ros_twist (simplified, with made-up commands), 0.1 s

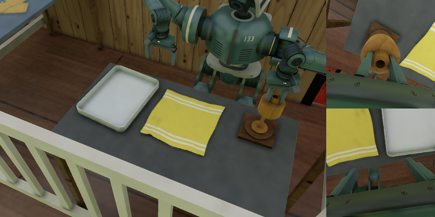R 315 -272 228, 0 0 -100, 0 -100 0, 110. L 364 232 238, 0 1 -100, 26 -97 0, 37. Base. Camera 1243 134 1051, -61 -25 -75, -40 92 2

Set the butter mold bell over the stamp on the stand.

right_twist: {linear: {x: 0.000, y: 0.000, z: 0.000}, angular: {x: 0.00, y: 0.00, z: 0.00}}
right_gripper: {position: 0.110}
left_twist: {linear: {x: -0.030, y: -0.016, z: -0.061}, angular: {x: 0.00, y: 0.00, z: 0.00}}
left_gripper: {position: 0.001}
cmd_vel: {linear: {x: 0.000, y: 0.000}, angular: {z: 0.00}}
